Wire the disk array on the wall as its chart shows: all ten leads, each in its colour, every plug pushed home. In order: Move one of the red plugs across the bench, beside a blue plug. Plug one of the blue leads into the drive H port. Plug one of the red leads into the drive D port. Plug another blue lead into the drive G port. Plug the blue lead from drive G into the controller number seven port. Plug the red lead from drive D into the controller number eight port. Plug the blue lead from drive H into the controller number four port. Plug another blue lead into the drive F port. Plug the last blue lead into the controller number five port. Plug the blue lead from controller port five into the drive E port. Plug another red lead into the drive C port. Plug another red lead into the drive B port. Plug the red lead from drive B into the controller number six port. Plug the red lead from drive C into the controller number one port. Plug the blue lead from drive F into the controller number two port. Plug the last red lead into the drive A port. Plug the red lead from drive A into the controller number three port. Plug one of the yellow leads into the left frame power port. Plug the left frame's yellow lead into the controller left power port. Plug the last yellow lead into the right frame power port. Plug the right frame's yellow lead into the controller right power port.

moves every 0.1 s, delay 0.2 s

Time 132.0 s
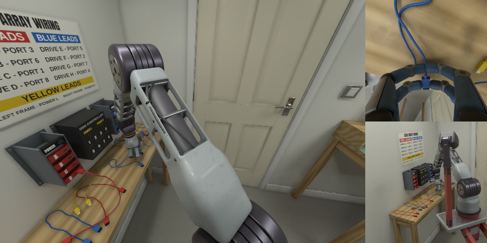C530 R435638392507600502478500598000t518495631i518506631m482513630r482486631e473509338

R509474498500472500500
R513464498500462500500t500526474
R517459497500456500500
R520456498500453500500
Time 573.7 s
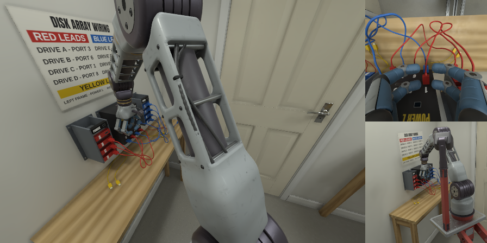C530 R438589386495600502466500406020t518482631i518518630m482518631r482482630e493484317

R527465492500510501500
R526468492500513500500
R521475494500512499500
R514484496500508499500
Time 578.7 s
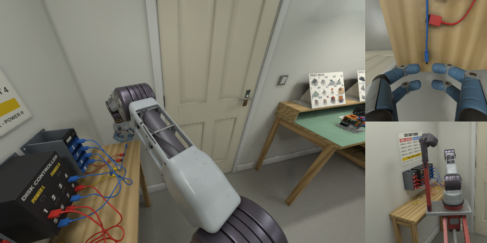C530 R406635426499600508403501477020t518482631i518518630m482518631r482482630e463541351

hold
hold
hold
hold
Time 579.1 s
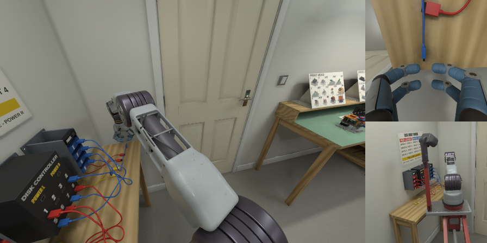C530 R405636428498600508403500477020t518482631i518518630m482518631r482482630e462543352

hold
hold
R500499501
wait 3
R505502495498500503500t500503500i500497500m500496500r500503500
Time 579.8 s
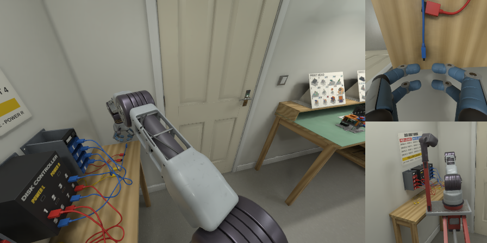C530 R405636428498600508403500477020t518482631i518518630m482518631r482482630e462543352

R510505488494500507500t500505500i500495500m500495500r500505500
R516507481490500511500
R519510477488499514500t500503498i500494497m500494497r500506497
R520510478489498514500t500499500i500499500m500499500r500501500
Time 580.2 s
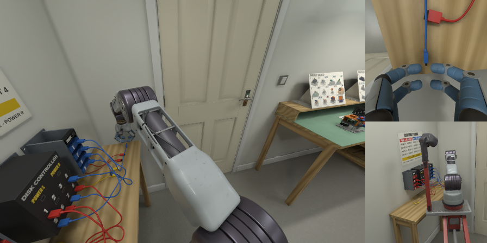C530 R409638423490599501403490478012t518487631i518514630m482514631r482486630e467537353

R515511482490498511500t500502498i500495498m500495498r500505498
R507509488494499506500t500507496i500488494m500488494r500512494
R502507495t500500501i500501501m500502501r500498501
R498503498499500501500i500505503
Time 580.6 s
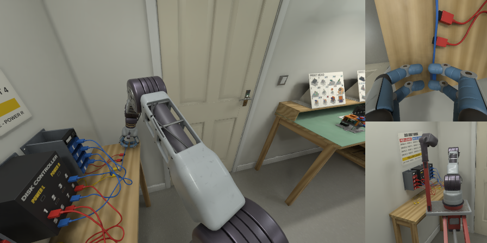C530 R414642415475596488406472478002t518490628i518508627m482507628r482493628e473532355

R497501499
R497499499
R497499499m500502501
R497500500
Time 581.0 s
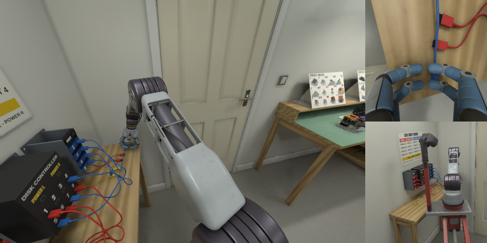C530 R413643415474596487407471478009t518487631i518512630m482512630r482487630e473532355

R497500500
R497500499
R497499499
R497500499500499501500
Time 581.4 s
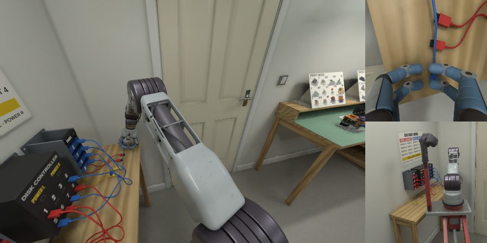C530 R412643415474596487407471478010t518487631i518512630m482513631r482487630e472533355

hold
R498500499500499500500
R498500499500498500500
R497500499500498500500
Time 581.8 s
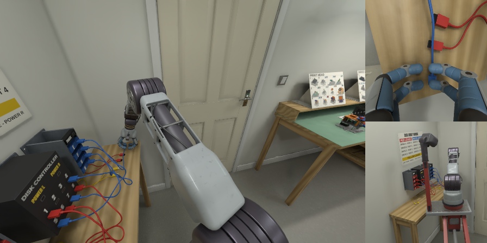C530 R411642414473595487407471477010t518487631i518512630m482513631r482487630e472533355

R497500500500498500500
R496501499500497499500
R496502499500497499500
R496502498501497497500
